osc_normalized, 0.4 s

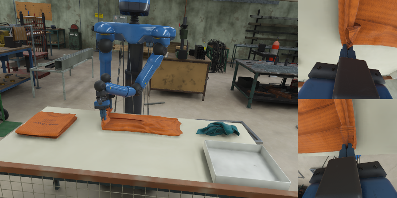R 281 -130 76, 15 18 -97, 1 -98 -18, 6. L 487 -121 76, 13 15 -98, -1 99 15, 7. Base. Camera 1822 242 736, -94 -5 -35, -7 100 6

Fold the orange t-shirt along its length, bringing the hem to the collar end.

[-0.008, 0.283, 0.067, 0.101, -0.088, -0.004, 0.92, 0.003, 0.283, 0.082, -0.046, -0.076, 0.001, 0.90, 0.000, 0.000, 0.000]
